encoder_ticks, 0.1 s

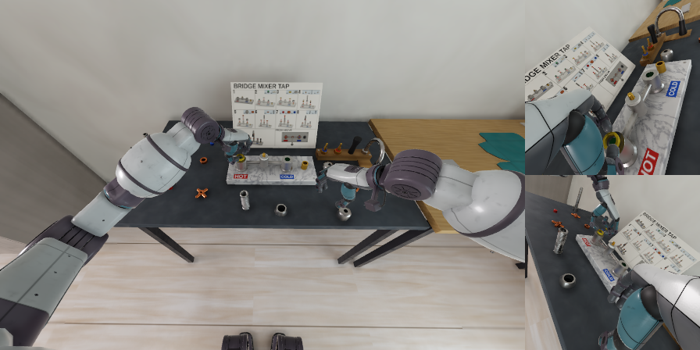R joints 55 73 -46 137 52 -57 29, 524 -227 898, 1 0 -100, 83 55 1, 56, tips 22 20 153, 34 96 154, 9 96 154. L joints 63 37 -41 109 47 -72 11, 720 103 875, 2 -1 -100, -81 59 -3, 14, tips 24 -34 134, 26 -80 135, 9 -56 78. Torso joints 456. Base. Head 1 52. Camera 204 1 1407, 62 1 -78, 2 -100 0
2673,2878,1526,3604,2635,1402,2373,56,22,20,153,34,96,154,9,96,154,2763,2472,1584,3293,2580,1225,2172,14,24,-34,134,26,-80,135,9,-56,78,456,0,0,2048,2059,2635

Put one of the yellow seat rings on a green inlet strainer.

2673,2878,1526,3604,2635,1402,2373,55,22,20,154,34,96,154,9,97,155,2761,2472,1584,3292,2579,1227,2172,0,24,-38,132,27,-75,133,9,-56,78,456,0,0,2048,2059,2635
